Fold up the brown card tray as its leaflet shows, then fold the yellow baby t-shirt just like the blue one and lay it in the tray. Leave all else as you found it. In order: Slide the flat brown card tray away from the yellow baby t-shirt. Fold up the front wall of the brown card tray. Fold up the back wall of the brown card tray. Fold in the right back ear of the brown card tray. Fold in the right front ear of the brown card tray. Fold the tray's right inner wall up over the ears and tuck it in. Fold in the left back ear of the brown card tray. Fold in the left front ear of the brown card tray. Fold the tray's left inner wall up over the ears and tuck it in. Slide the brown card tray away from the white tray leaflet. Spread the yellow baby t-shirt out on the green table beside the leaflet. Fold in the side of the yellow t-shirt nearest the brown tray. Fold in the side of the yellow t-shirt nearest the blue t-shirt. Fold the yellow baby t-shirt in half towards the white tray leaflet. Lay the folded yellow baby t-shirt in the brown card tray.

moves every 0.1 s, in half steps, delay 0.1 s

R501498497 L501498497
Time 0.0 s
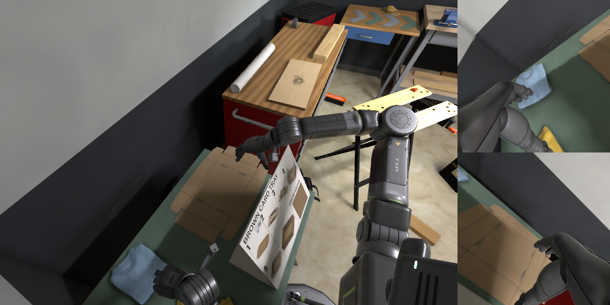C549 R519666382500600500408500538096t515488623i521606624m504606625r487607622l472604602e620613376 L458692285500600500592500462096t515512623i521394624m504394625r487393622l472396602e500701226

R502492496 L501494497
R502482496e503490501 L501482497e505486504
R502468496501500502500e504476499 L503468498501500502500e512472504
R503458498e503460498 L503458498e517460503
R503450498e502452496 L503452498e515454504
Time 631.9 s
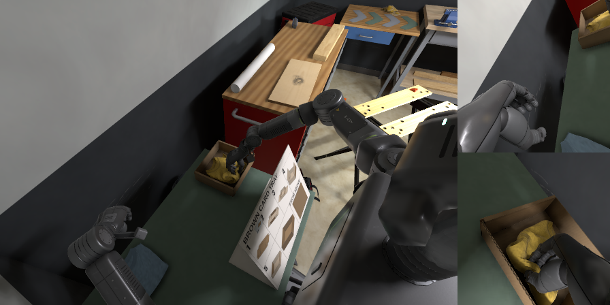C549 R505713405517598491402517503013t516534624i521562625m504561625r488561622l473563609e584616402 L412673322489599508521510403040t515480624i521426625m504426625r488425622l473423609e469659243

R500496500t499494501i500503500m501504501r499505500l500504500
R502490499t500493500i500509499m501510500r499510500l500507500
R502484499t500499500i500505500m501505500r500502500l500502500
R500482497t500497500i500506500m500508500r500503500l500504500
R500480497i500502501m500502500r500502500l500503500
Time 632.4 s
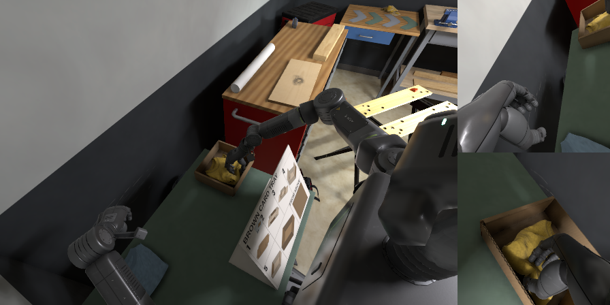C549 R505710405517598491402517503029t515526624i521569625m505570625r487568622l473569609e585615402 L412673322489599508521510403040t515480624i521426626m504426625r488425622l473423609e469659243

R500480497t500498500m499500500r500502500
R502480499
R500472497
R499460498e508478503
R497456500e508474503
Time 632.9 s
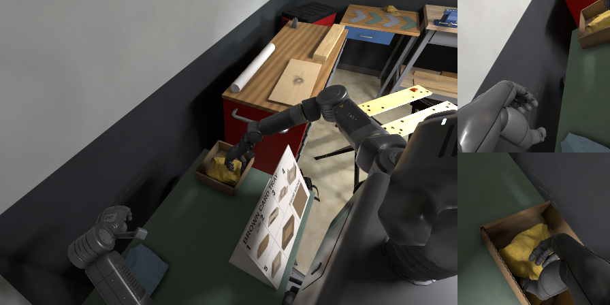C549 R505704405517598492402517503031t515524624i521570626m504570625r487570622l473572609e586612403 L412673322489599508521510403040t515480624i521426626m504426625r488425622l473423609e469659243

R499460498e503478503
R500474497
hold
hold
hold
hold
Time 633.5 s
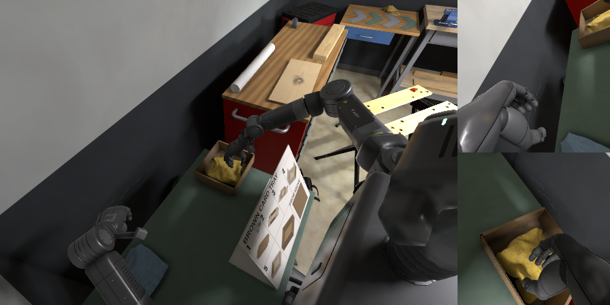C549 R504699405517598491402517503031t515524624i521570626m504570625r487570622l473572609e587609404 L412673322489599508521510403040t515480624i521426625m504426625r488425622l473423609e469659243

R471486512502512506500
R440476526508524512500
R424472532512530516500
R427476529512530516500
R432488528508526515500e452498491
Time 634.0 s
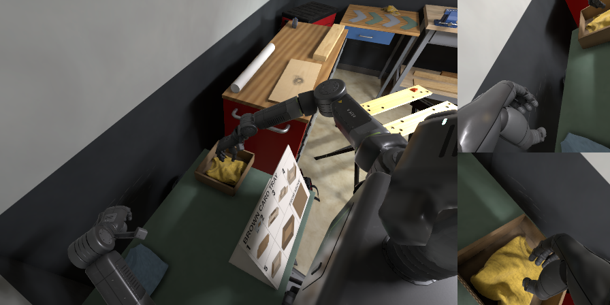C549 R490694412506600495403507523031t515524624i521570626m504570625r487570622l473572609e580608403 L412673322489599508521510403040t515480624i521426626m504426625r488425622l473423609e469659243

R437500529508522512500
R440508529508520512500
R440510529508520512500
R440510529508522512500
R443508526506520510500
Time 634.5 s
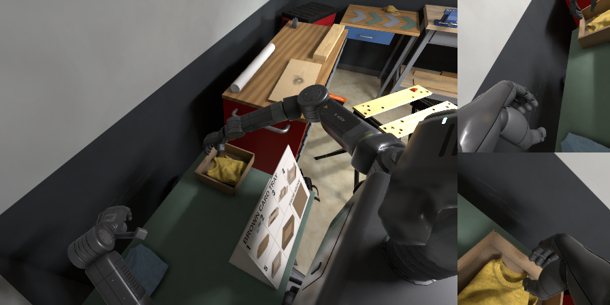C549 R473696420495600501409495542031t515524624i521570626m504570625r487570622l473572609e566612399 L412673322489599508521510403040t515480624i521426625m504426625r488425622l473423609e469659243

R465504515505512506500
R488500505
hold
hold
hold
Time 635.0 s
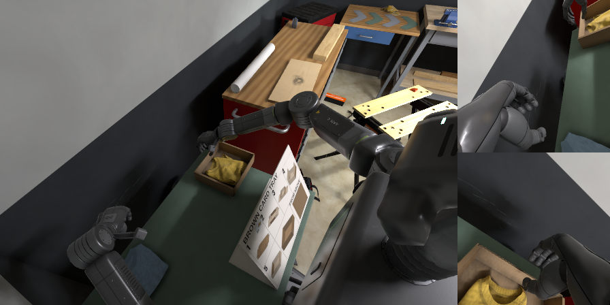C549 R468697423493600504412492546031t515524624i521570626m504570625r487570622l473572609e562615397 L412673321489599508521510403040t515480624i521426625m504426625r488425622l473423609e469659242

hold
hold
R502498499
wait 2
R503498497
hold
R503500497i500499500
R502504499
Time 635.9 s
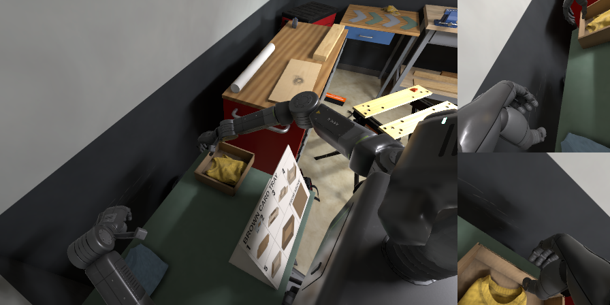C549 R468697423493600504412492546031t515524624i521570626m504570625r487570622l473572609e562615397 L412673322489599508521510403040t515480624i521426626m504426625r488425622l473423609e469659243

R502508499
R502510496
R502510496
R502508499
R502508499
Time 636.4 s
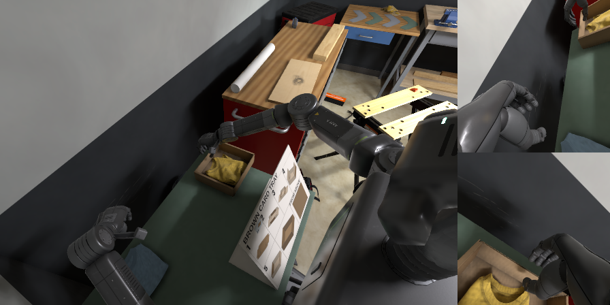C549 R468700423493600504412492546031t515524624i521569626m504570625r487570622l473572609e561617396 L412673322489599508521510403040t515480624i521426626m504426625r488425622l473423609e469659243

R503508497t500501500m500499500r500499500l500499500
R503510497
R502510499
R502510496
R502508496e492502497
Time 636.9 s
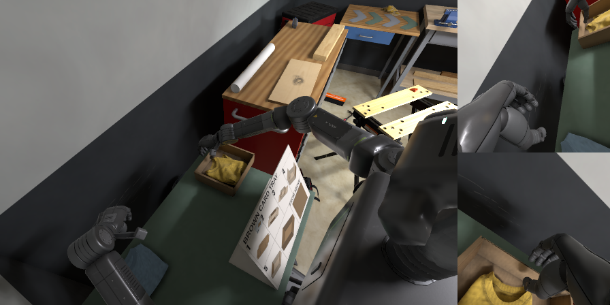C549 R468704422493600504412492546029t515525624i521569626m504569625r487569622l473571609e561619395 L412673322489599508521510403040t515480624i521426626m504426625r488425622l473423609e469659243

R502508499
R502508499
R503506497
hold
R502498499
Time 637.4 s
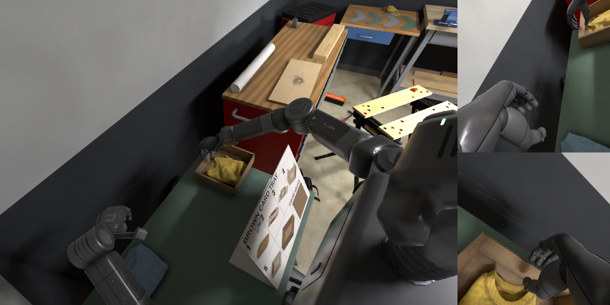C549 R468706423493600504412492546029t515525624i521569626m504569625r487569622l473571609e560620395 L412673322489599508521510403040t515480624i521426626m504426625r488425622l473423609e469659243

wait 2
Ri500499500r500497500l500497500
R500498497501502502500t501505499i500497499m500499500r500494500l500494500
Rt500502500i500497500m500498500r500498500l500498500
R503498497t500505500i500495500m500495500r500495500l500495500
Rr500496500l500496500
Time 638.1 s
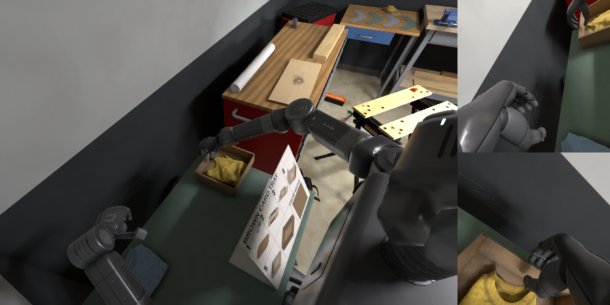C549 R468706422492600504412491547024t515528624i521566625m504567625r487565622l473567609e560620395 L412673322489599508521510403040t515480624i521426625m504426625r488425622l473423609e469659243

Rt500504500i500495500m500493500r500495500l500495500
Rt500504500i500495500r500495500l500495500
Rt500504500i500495500m500495500r500495500l500495500
Rt500504500i500494500m500495500r500495500l500495500
R500496497t500504500i500494500m500495500r500495500l500495500
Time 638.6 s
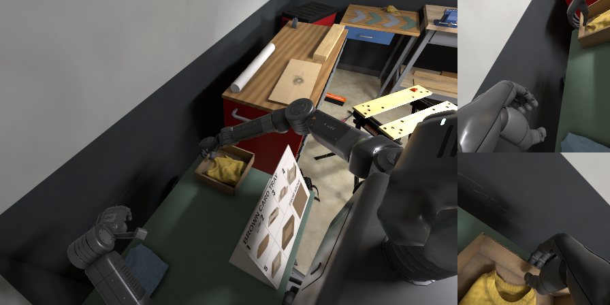C549 R468706422492600504412491547010t515534624i521559626m504559625r487557622l473559609e560620395 L412673322489599508521510403040t515480624i521426626m504426625r488425622l473423609e469659243

Rt500504500i500494500m500495500r500499500l500495500
Rt500504500i500494500m500495500l500495500
Rt500505500m500495500
Rt500503500i500498499
Rt500505498i500496498m500500499r500499500l500496500
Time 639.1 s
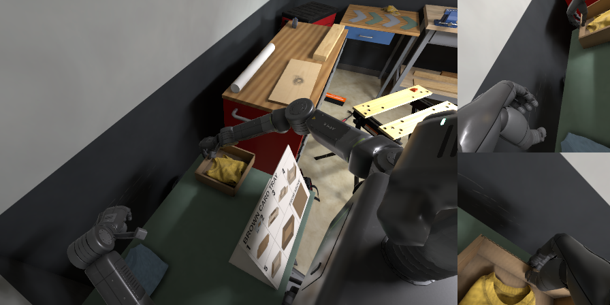C549 R468706422492600504412491547000t515537625i521553626m504553626r487556622l473553610e560620395 L412673322489599508521510403040t515480624i521426625m504426625r488425622l473423609e469659243

Rt501509496i499494497m501499498r500498499
Rt501512495i499493497m501498498l500499499
Ri499494498l501498499
hold
Rl501499500
hold
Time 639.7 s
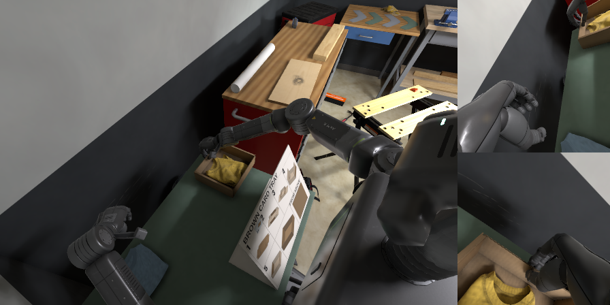C549 R468706422492600504412491547000t515538624i521552626m504553625r487555621l472552610e560620395 L412673322489599508521510403040t515480624i521426626m504426625r488425622l473423609e469659243

R497498497
R493498495
R491498492
R491498492
R491498492
R491498492
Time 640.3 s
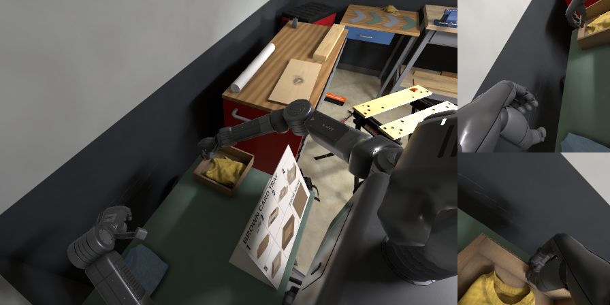C549 R466706422492600504412491547000t515538624i521552626m504553625r487555621l472552610e558621394 L412673322489599508521510403040t515480624i521426626m504426625r488425622l473423609e469659243

R491498492
R491498492
R491498492
R491498492
R491498492
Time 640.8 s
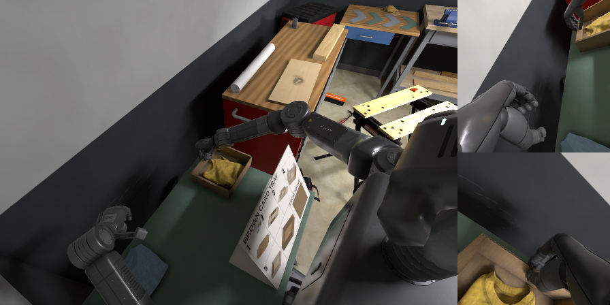C549 R463706420492600504412491547000t515538624i521552626m504553625r487555621l472552610e555621392 L412673322489599508521510403040t515480624i521426626m504426625r488425622l473423609e469659243

R491498492
R491498492
R492498494
R491498492
R491498492
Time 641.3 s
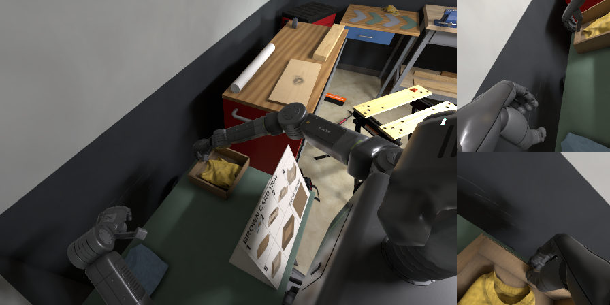C549 R460706419492600504412491547000t515538624i521552626m504553625r487555621l472552610e553622391 L412673322489599508521510403040t515480624i521426625m504426625r488425622l473423609e469659243

R491498492
R490498495
R491498492
R491498492t502511497m500499500l502498499
R492498494
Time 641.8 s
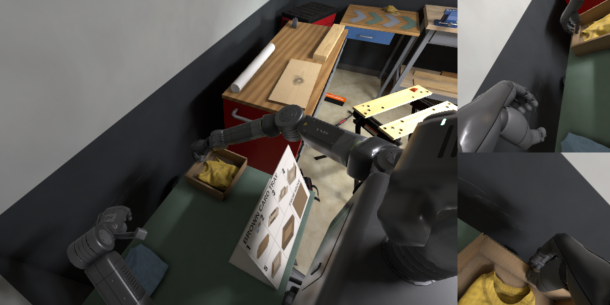C549 R457706417492600504412491547000t515538624i521552626m504553625r487555621l472552610e550623389 L412673321489599508521510403040t515480624i521426626m504426625r488425622l473423609e469659243

R492498494
R491498492
R491498492t502511496l501500500
R493498495500500500500
hold
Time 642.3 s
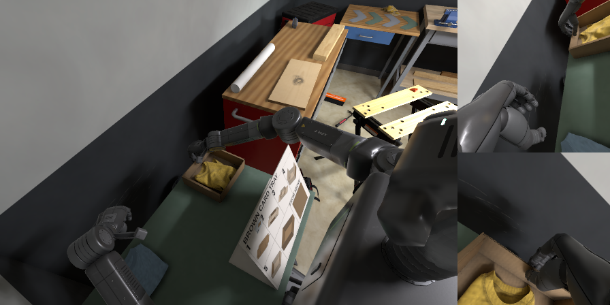C549 R454706416492600504412491547000t516539624i521552626m504553625r487555621l473552609e548623387 L412673321489599508521510403040t515480624i521426626m504426625r488425622l473423609e469659243

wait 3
Rt501507498i500496499l500499500
Rt500501500i500499500m500499500l500499500
Rt500499500i500501500m500501500r500501500l500501500
Rt500499500i500502500m500502500r500502500l500502500
Rt500498500m500503500r500503500l500503500
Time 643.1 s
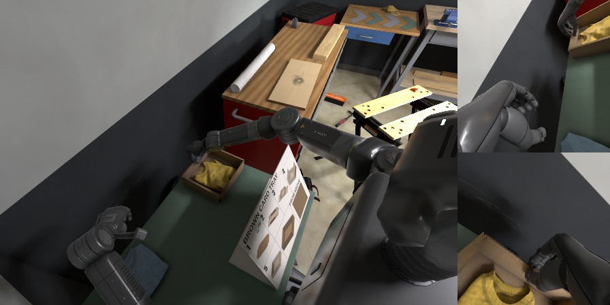C549 R454706416492600504412491547002t515537624i521554626m504554625r487555621l473552610e547623387 L412673321489599508521510403040t515480624i521426626m504426625r488425622l473423609e469659243

Rt500498500i500503500m500503500r500503500l500504500
Rt500497500i500503500m500503500
Rt500499500i500505500m500503500l500506500
Rl500506500
Ri500502499r500501501
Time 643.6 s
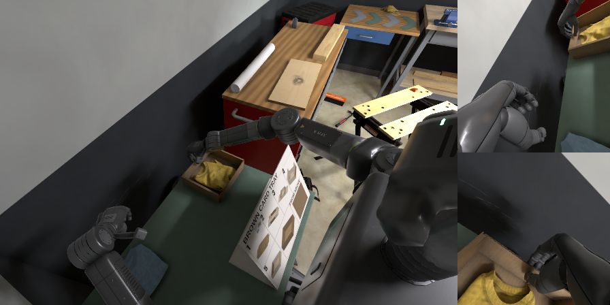C549 R454706416492600504412491547009t515535625i521559626m504558625r487558621l473559610e548623387 L412673321489599508521510403040t515480624i521426625m504426625r488425622l473423609e469659243

Rt500497500i500503499m500504500r500504501l500505500
Rt500496500i500504500m500505500r500505500l500505500
Ri500504500
hold
hold
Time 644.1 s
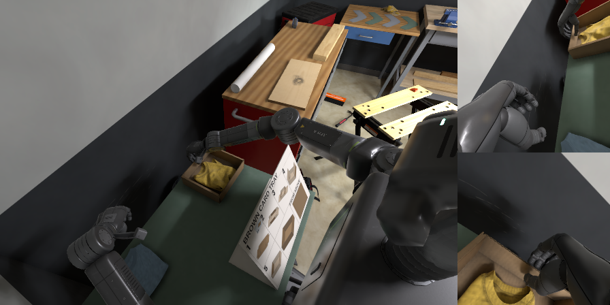C549 R454706416492600504412491547017t515531624i521563625m504563625r487563621l473566610e548623387 L412673321489599508521510403040t515480624i521426626m504426625r488425622l473423609e469659243

hold
Rt500496500i500504500m500504500r500504500l500504500
Rt500495500i500505500r500505500
Rl500504500
hold
R503490497t500499500m500501500
R503476497t500499500e501480507
